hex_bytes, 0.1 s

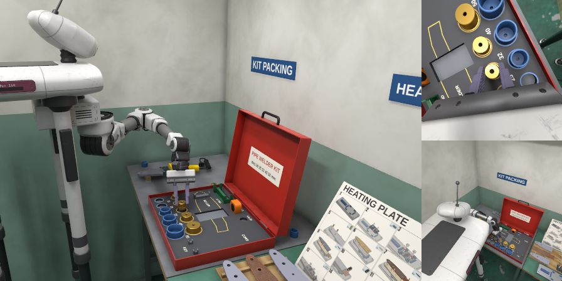R -106 611 1137, 6 87 -49, -99 1 -10, 30. Base. Camera 676, 0 30 95, 100 -1 0

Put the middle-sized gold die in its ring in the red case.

7E57F682E800800800FF9800800800
